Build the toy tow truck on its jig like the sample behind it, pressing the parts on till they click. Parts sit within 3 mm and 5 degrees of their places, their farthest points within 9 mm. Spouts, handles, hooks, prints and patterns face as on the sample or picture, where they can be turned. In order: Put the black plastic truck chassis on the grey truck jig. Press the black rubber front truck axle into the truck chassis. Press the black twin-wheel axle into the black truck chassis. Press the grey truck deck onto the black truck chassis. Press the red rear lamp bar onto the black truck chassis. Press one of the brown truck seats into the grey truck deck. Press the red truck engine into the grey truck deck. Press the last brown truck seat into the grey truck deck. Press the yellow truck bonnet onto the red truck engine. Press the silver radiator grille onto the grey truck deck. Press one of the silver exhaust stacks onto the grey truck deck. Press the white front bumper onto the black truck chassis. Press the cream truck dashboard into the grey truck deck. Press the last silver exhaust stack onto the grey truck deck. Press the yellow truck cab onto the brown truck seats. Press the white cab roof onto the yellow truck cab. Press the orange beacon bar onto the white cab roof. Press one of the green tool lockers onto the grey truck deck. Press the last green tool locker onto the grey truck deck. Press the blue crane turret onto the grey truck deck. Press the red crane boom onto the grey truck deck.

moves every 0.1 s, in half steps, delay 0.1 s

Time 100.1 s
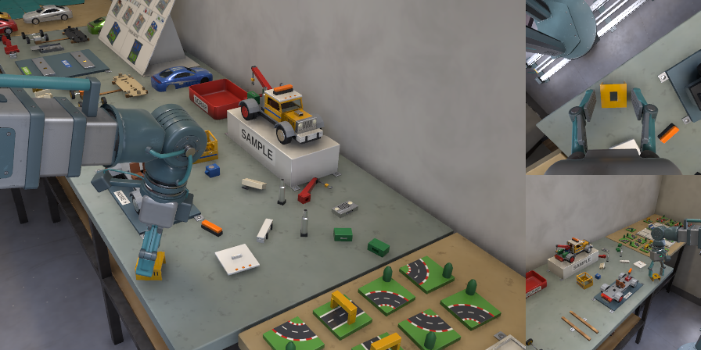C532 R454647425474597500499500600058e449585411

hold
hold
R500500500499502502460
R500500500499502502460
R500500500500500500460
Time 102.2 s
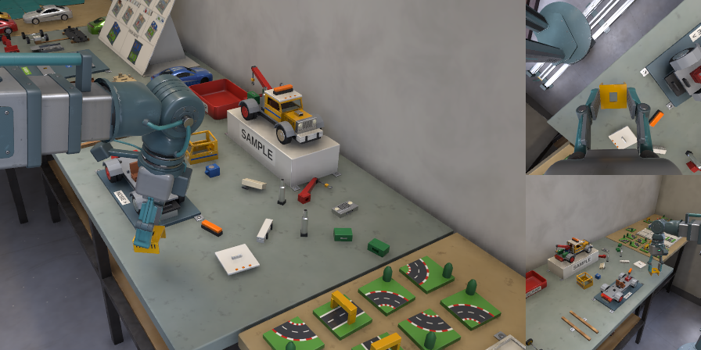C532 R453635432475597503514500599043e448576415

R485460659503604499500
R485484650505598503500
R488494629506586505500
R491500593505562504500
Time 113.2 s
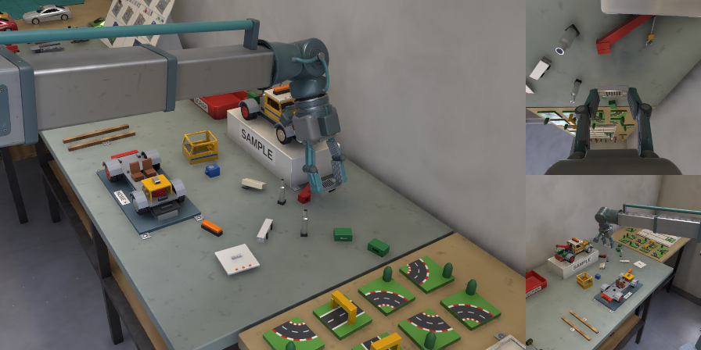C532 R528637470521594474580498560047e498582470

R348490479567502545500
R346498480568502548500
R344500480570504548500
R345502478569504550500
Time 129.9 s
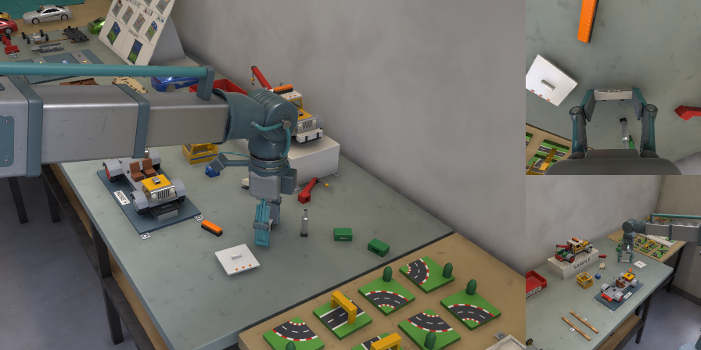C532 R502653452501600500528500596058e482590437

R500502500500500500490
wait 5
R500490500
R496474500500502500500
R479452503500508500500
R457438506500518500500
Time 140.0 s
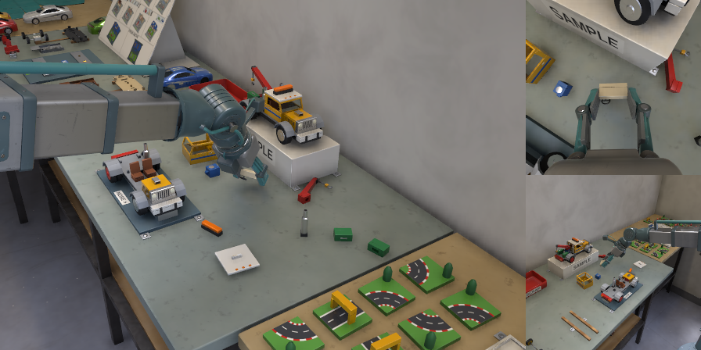C532 R493643487521584550589505455045e463590441

R426404483509574566500
R418424481507584574500
R414454481504590577500
R414476481500592580500
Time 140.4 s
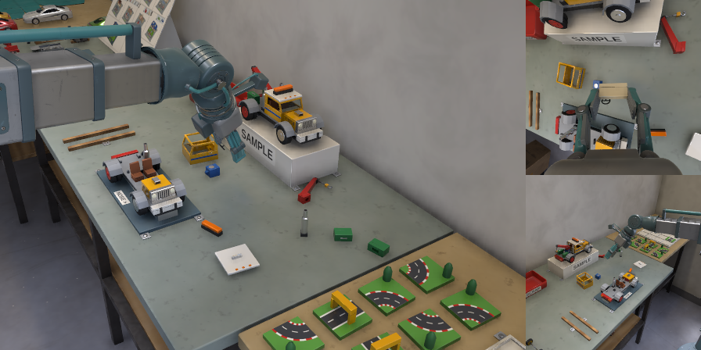C532 R481627484510587548559534427045e458574439

R412494481496592580500
R412498481492592578500
R412500481487594575500
R414500481482594576500
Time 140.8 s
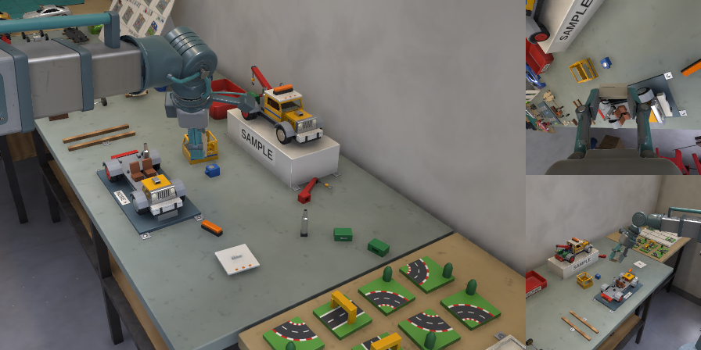C532 R467624481495589546495546411045e452571437

R415508482479592572500
R420522482478586569500
R431544483479572559500
R447560486481556544500
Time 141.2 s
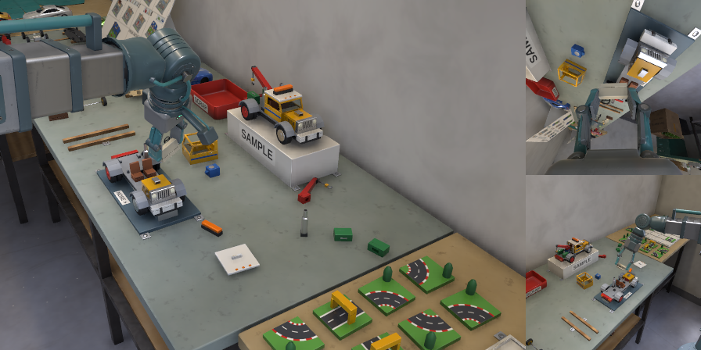C532 R452625478481589543435521427045e446572435

R467560491487536527500
R482548496493520514500
R494528499
hold
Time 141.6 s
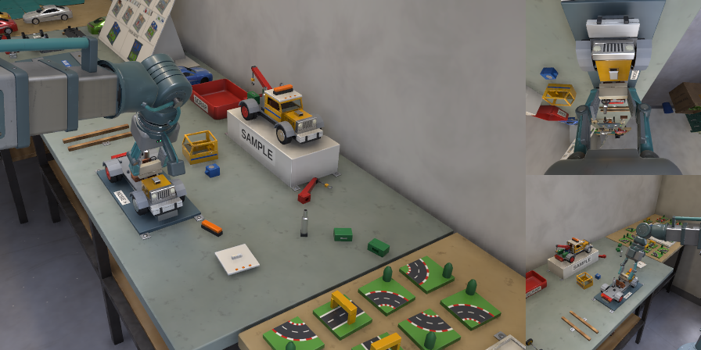C532 R445635476474587541416501445045e444580434

R500504500
hold
hold
R500502500
R502506501
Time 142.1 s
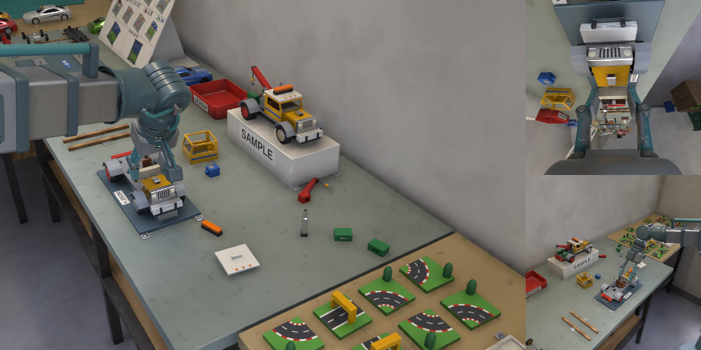C532 R445636476474587541416500446045e443581434

R502510501
R500512500
R500512500
R500512500
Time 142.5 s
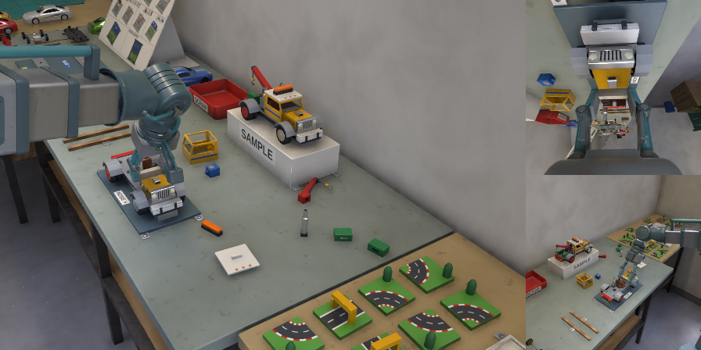C532 R445637476474587541416500446045e444582435

R500510500
hold
hold
hold
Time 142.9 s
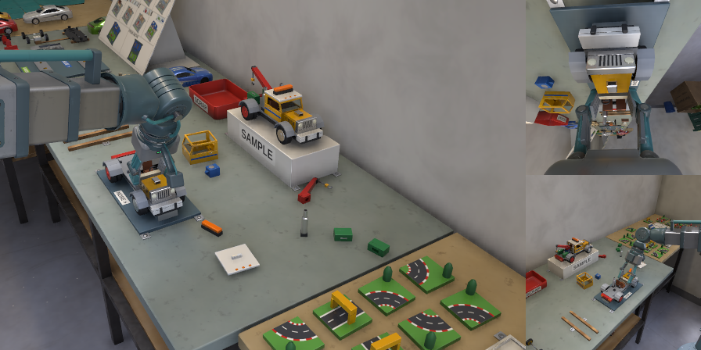C532 R445639476474587541416500446045e444584435

R500508500
R500514500
R500520500
R500524500
R500524500
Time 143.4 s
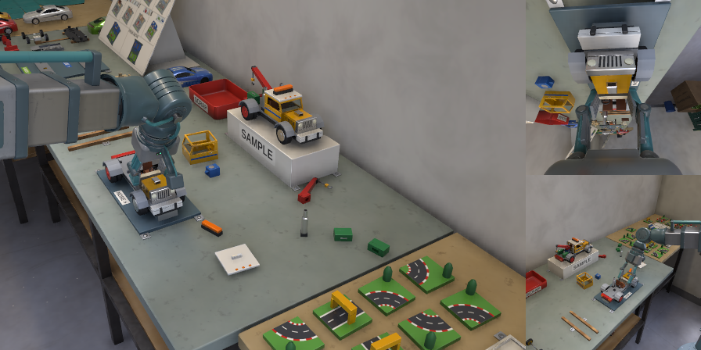C532 R445639476474587542416500446045e444584434

R500524500
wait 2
R500512500497500501500
R500504500500500500510
R500502500500500500506
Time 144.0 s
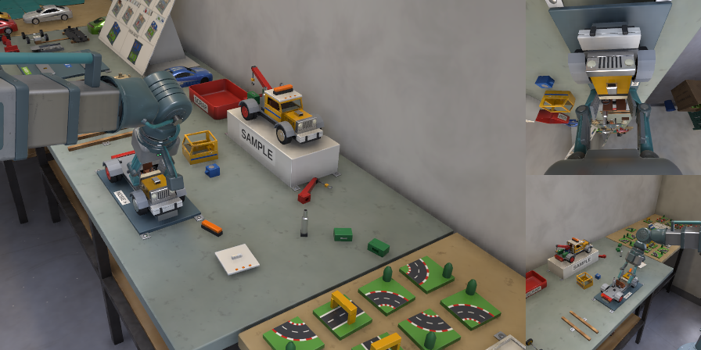C532 R445639476473586543416501447045e444585434

hold
R500498500
R500496500
R500488500
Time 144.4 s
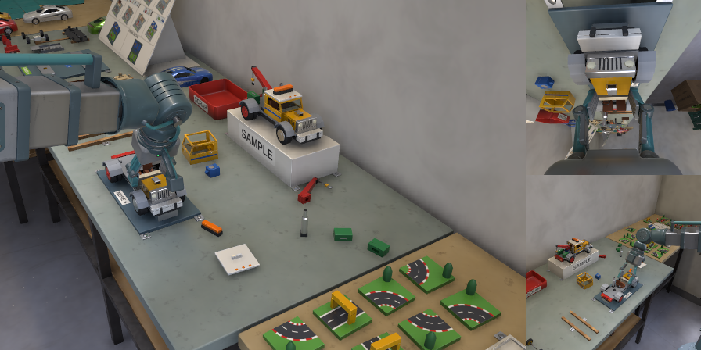C532 R445640476473586543416501447051e444585433

R503474499
R511456494499496497500
R527444490499492493475
R555452482495482487500
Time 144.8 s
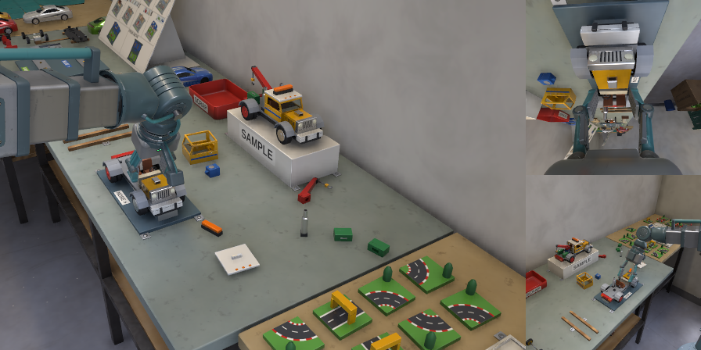C532 R446636476474586543416501446051e444582433

R583468473492474479500
R613486462489462473500
R634494455486454469500
R646498452484448468500
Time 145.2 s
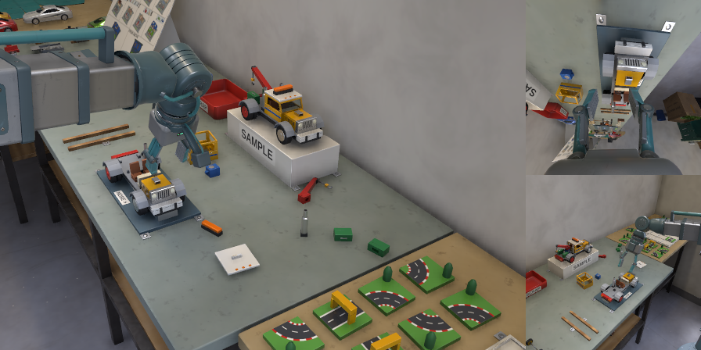C532 R458630472477590537424507435051e453574434

R652498450482448467500
R653500448481446469500
R653500448481446471500
R653500448479444475500
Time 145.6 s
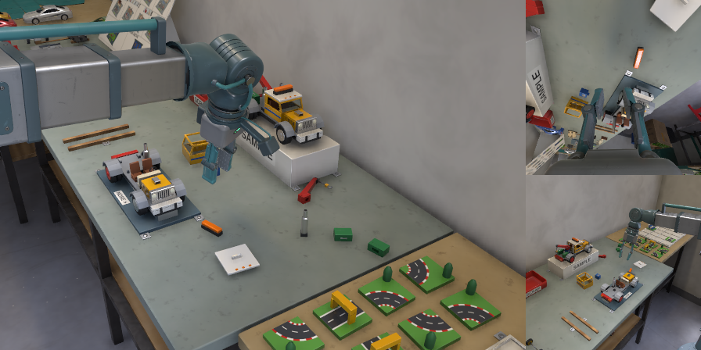C532 R482629463486596523449512415026e471572435

R649502451478444476500
R636504456479450479500
R615510462482458483500
R584524471485468489500
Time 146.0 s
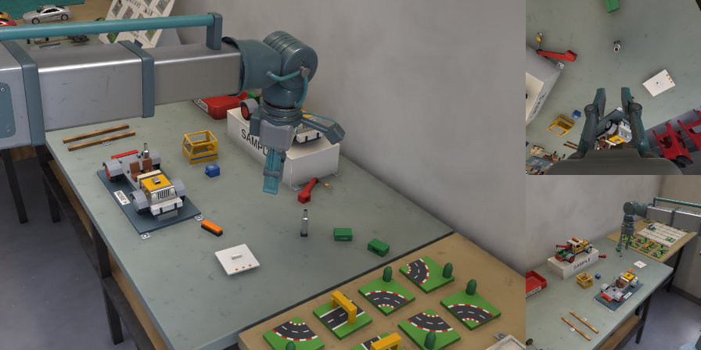C532 R507629455494600508480506402026e490570436

R555538482488480492500
R528544491494488495500
R511538496
R503522499
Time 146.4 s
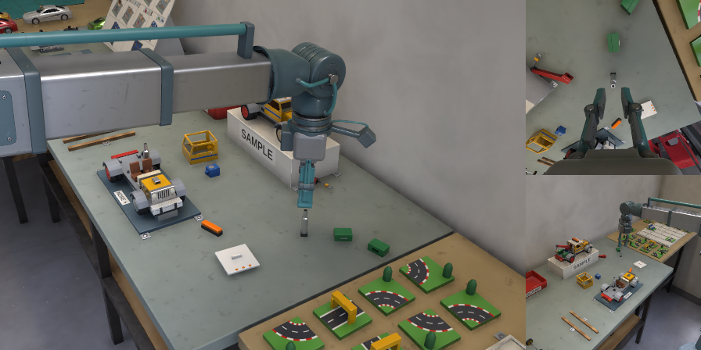C532 R519634451499600500494500400026e498575437

hold
hold
hold
hold
R499508502
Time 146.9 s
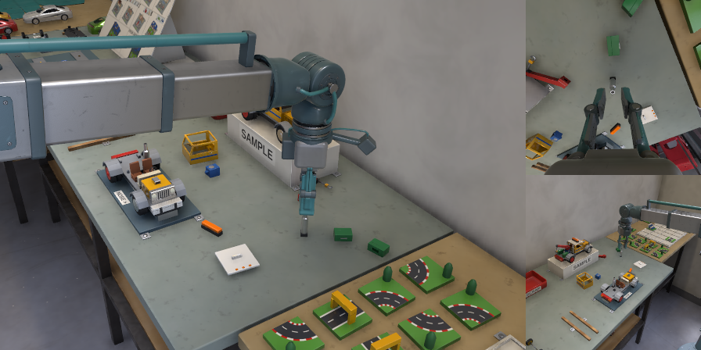C532 R519637451500600500495500400026e498577437

R498516504500502500500
R498530504
R499542502
R500552500
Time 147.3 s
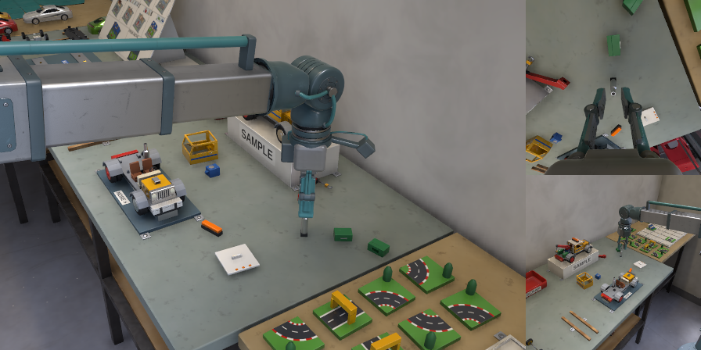C532 R519639451500600500495500400026e498579438

R500554500
R500544500
R500530500500500500474
R500518500
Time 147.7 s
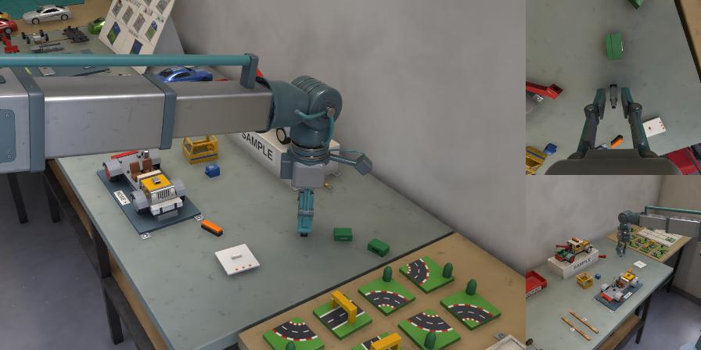C532 R519648452500600500495500400026e498586438

R498510499
hold
hold
R500502500
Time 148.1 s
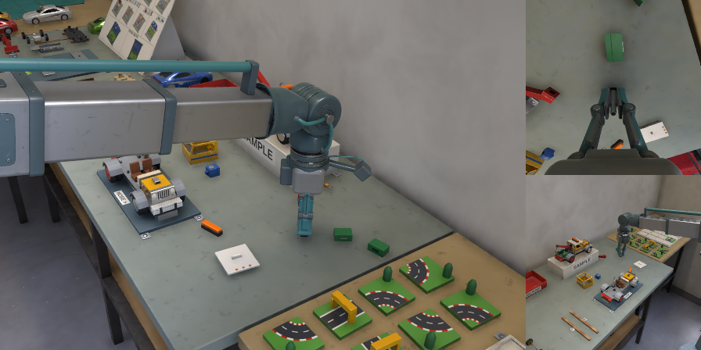C532 R519650451500600500495500400011e498588438

hold
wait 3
R500490500
R496474503500502500500
R481442509500506500500
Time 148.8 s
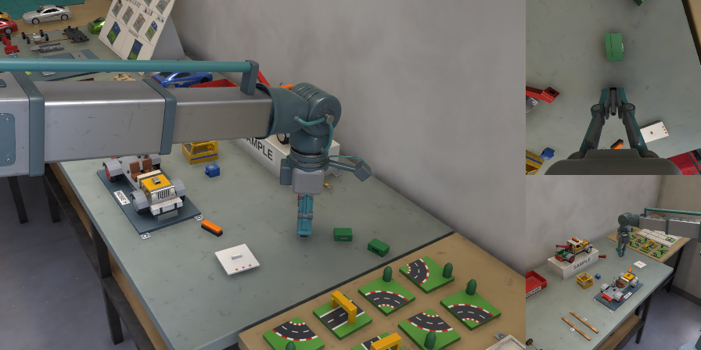C532 R519650451500600500495500400010e498588438

R459416516500512500500
R424398530500524500500
R394396543500534500500
R369412553500542500500
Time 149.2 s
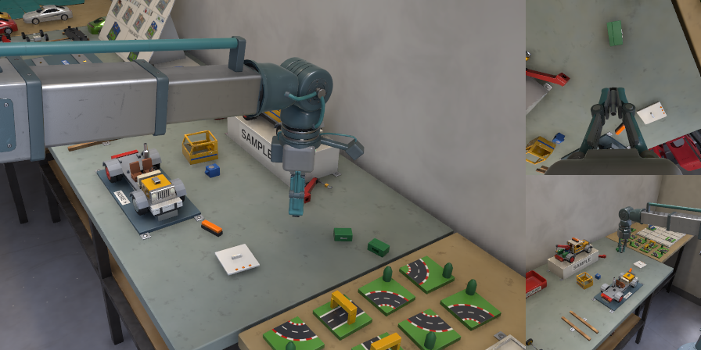C532 R513638454500600500488500401010e493578440

R353436559500546500500
R345462562500548500500
R341482565500550500500
R341494565501550503500
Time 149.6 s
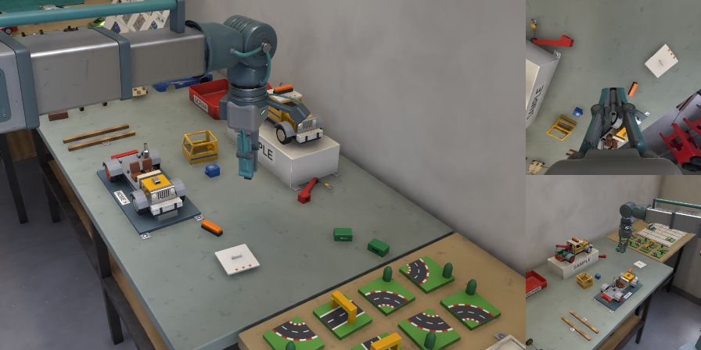C532 R490626463501600500464500407010e471567447

R341500565501550503500
R342500563501550503500
R342500563500550500500
R348500561500548500500
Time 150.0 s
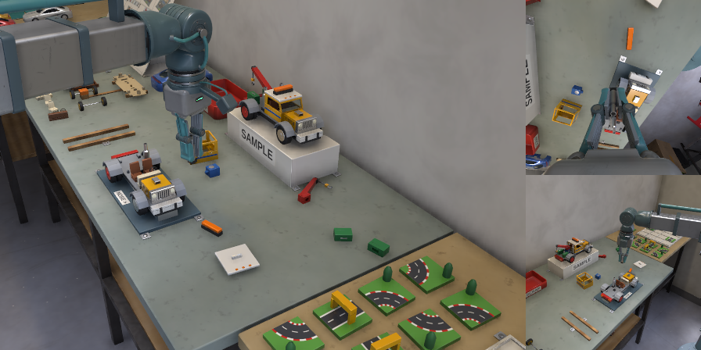C532 R463625474500600500439500421010e448566455

R357502559502546501500
R382510548502538501500
R410524537501528503500
R445546523501518503500
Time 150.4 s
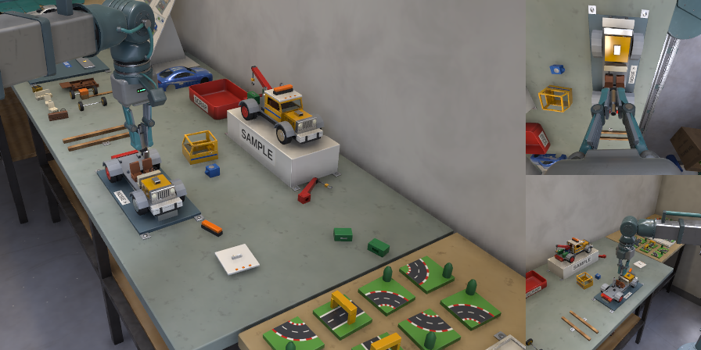C532 R439625484500600500420500440010e427566462

R473562511
R489560504500504500500
R497546501
R500528500
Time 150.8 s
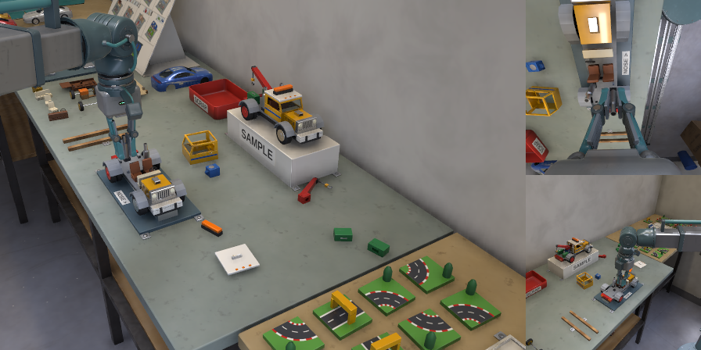C532 R432634487499600500416499446010e422573464

hold
hold
hold
hold
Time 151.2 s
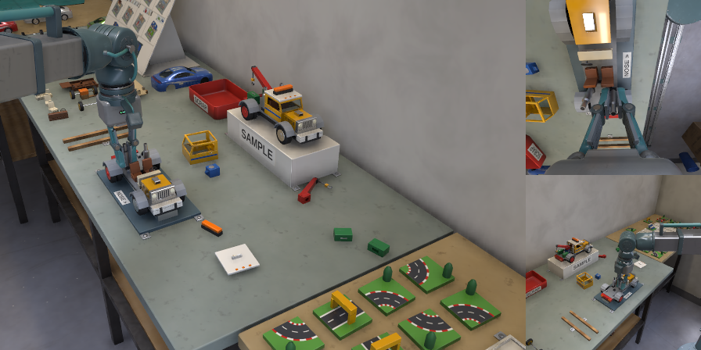C532 R432637487500600500416500447010e421576465

R500502500
R499506502
R499510502502500501500
R499512502
R500512500
R500510500
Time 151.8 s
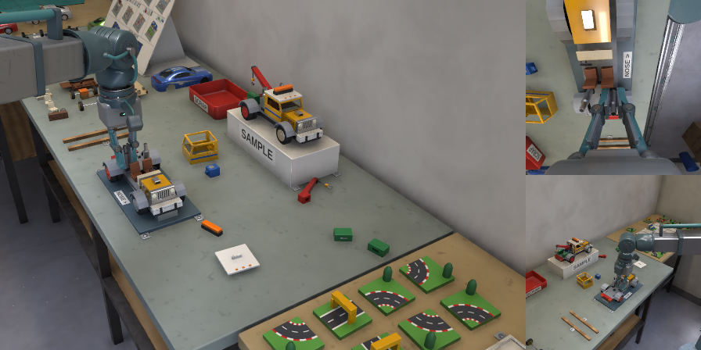C532 R432639487500600500416500447010e421578465

R500508500
hold
hold
R500510500
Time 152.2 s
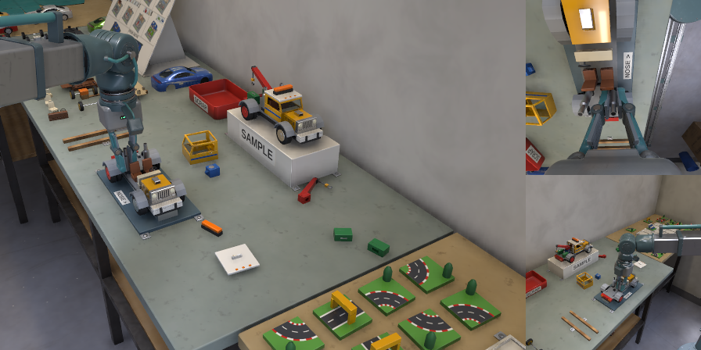C532 R432640487499600501416500447010e421579465

R500516500
R500522500
R500526500
R500528500
hold
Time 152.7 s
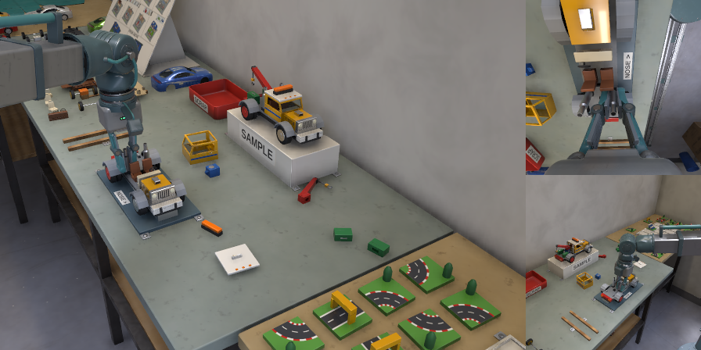C532 R432640487500600501416500447010e421579465

hold
R500514500
R500504500500500500510
R500500500500500500506
hold
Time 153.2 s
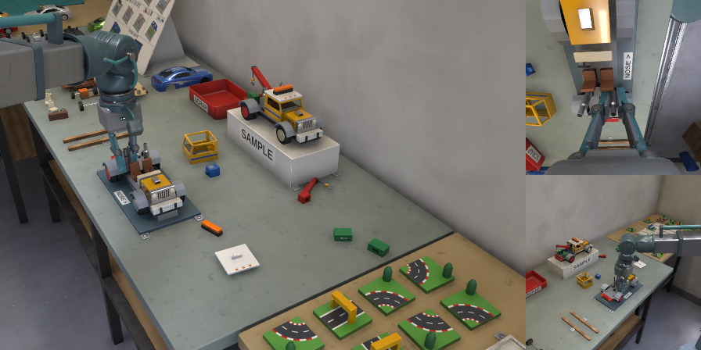C532 R432640487500600501416500447010e421579464

hold
R500496500
R500488500
R500474500
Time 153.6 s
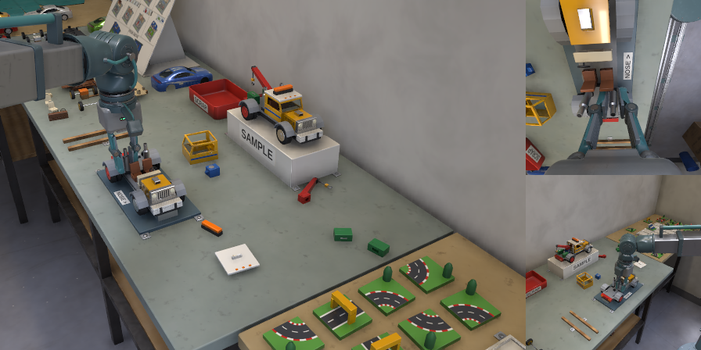C532 R432640487500600501416500447017e421579464

R500446500
R502424501
R505416503500496500500
R511422510500490500540
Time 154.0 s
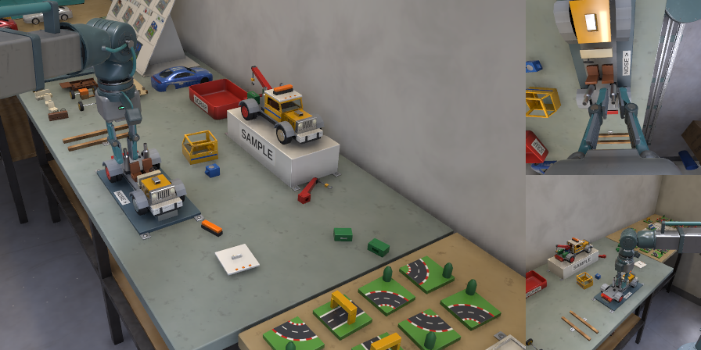C532 R432633487500600501416500447017e421573464

R526444525500472500540
R543468545500454500540
R564486566498430499540
R582498580498412499540
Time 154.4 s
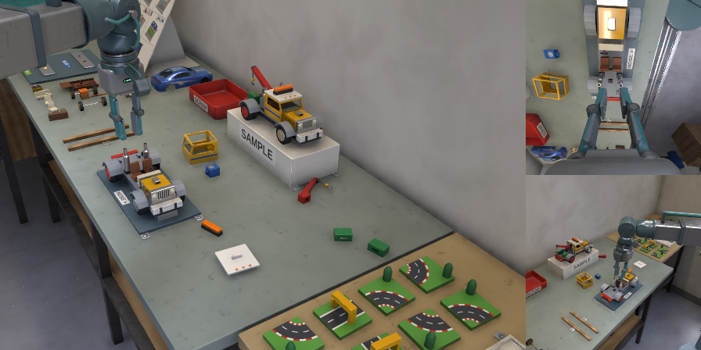C532 R435622490500600501423501436026e425564467

R592506592498400499533
R598518597500394500500
R600540598500392500500
R598562597500394500500
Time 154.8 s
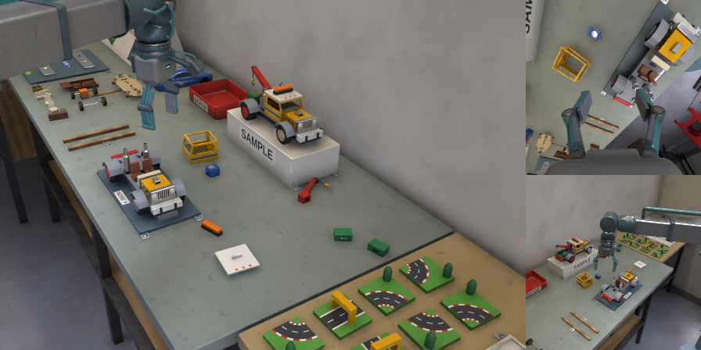C532 R450623505499600500467500406071e438564483

R589580588500402500500
R577584576500414500500
R557570558501436498500
R539550538501456498500
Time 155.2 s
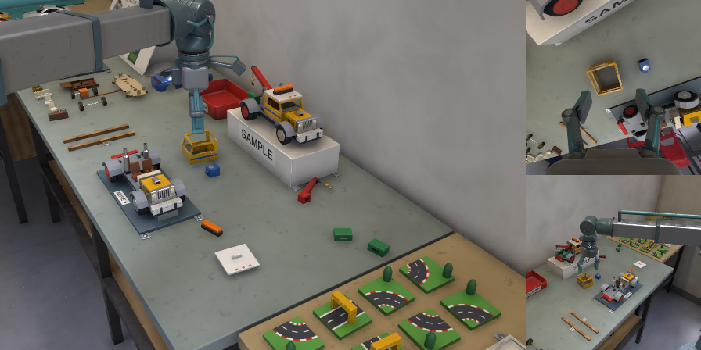C532 R465634520499600500524500403071e453575499

R521526521501476498500
R509512509
hold
hold
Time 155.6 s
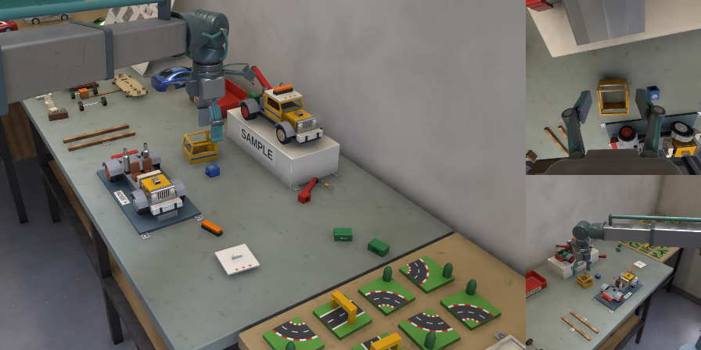C532 R470641525500600500542500409071e457580504

hold
R500506500
R500514500499498502500
R500528500
R500538500
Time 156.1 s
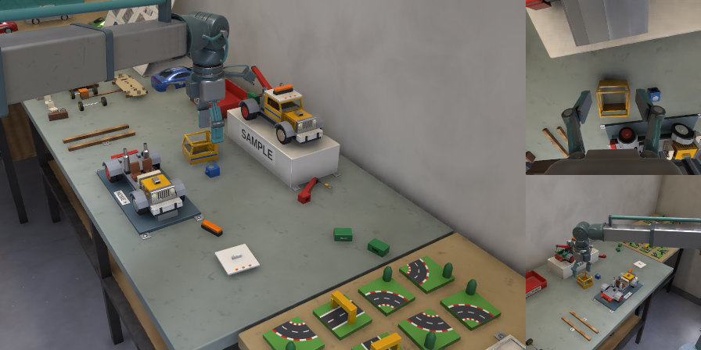C532 R470642525500600500543500410071e458581504

R500538500
R498530499500500500460
R500520500502500501460
R500510500502500501460
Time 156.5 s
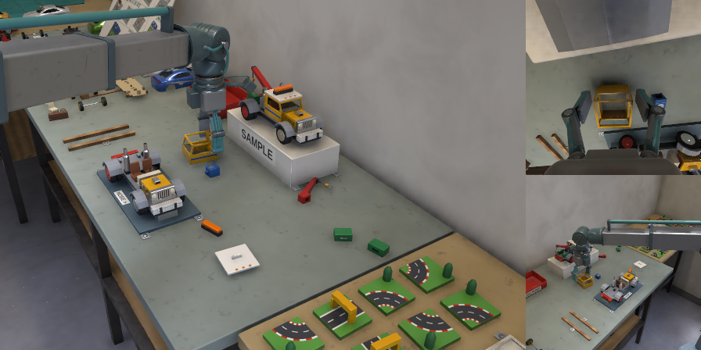C532 R470648525499600499543500410071e458586504

R500504500500500500460
R500500500500500500460
R500500500500500500490
R500500500500500500490
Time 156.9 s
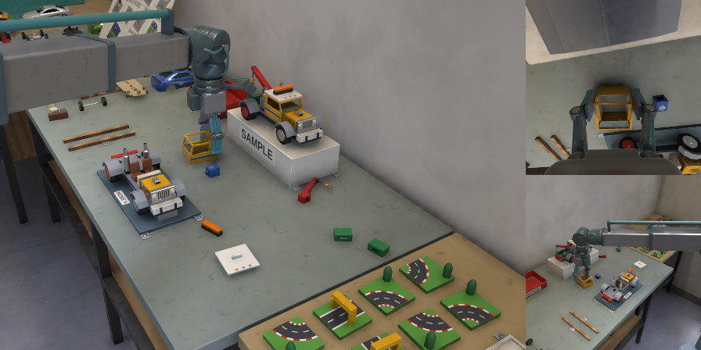C532 R470649525499600500543500410057e458587504

R500500500500500500490
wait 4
R498488499
R497470496500498500500
R490438489500486500500
R481412475500470500500
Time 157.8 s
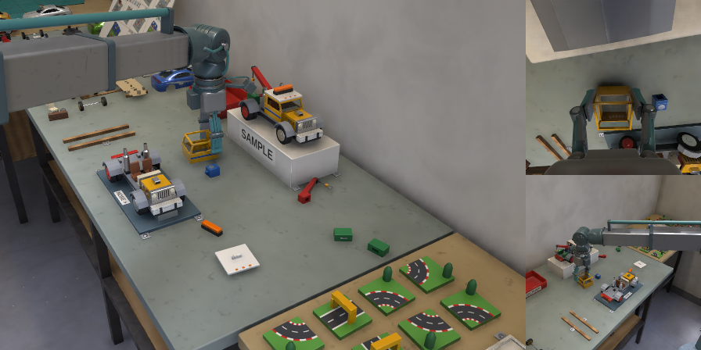C532 R470647525499600500543501410056e458586504

R463392456500444500500
R449388439500422500500
R437402422500402500500
R430424414500392500500
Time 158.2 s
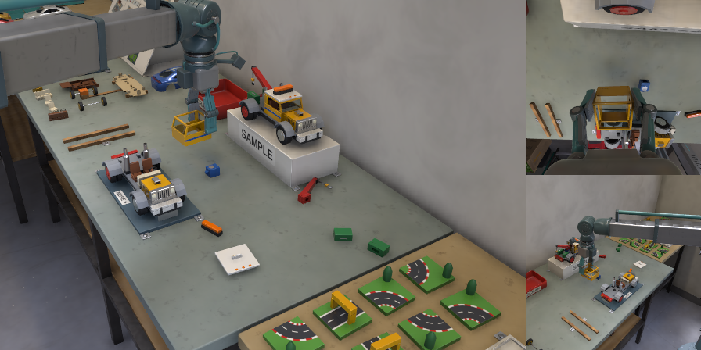C532 R465631519499600500566501425056e453572497

R427452410500386500500
R425476410500384500500
R425492410500384500500
R426498412499386502500
